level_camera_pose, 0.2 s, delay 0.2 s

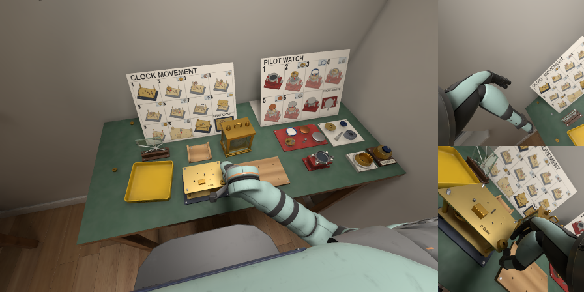R 25 566 264, 0 100 0, -24 0 97, 12, tips 14 21 91, 14 56 91, 6 36 63. L -300 87 409, 0 100 0, 21 0 -98, 81, tips 13 10 103, 18 -89 104, 3 -90 105. Base. Head -12 53. Camera 653, 0 81 58, 100 0 0
R506642316500600500476500597012t500500500i500500500m500500500 L425522352500600500521500402081t500500500i500500500m500500500 B500500500 E500500

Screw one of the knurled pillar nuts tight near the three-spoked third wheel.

R503642315500600500473500596012t502501500 L425522353
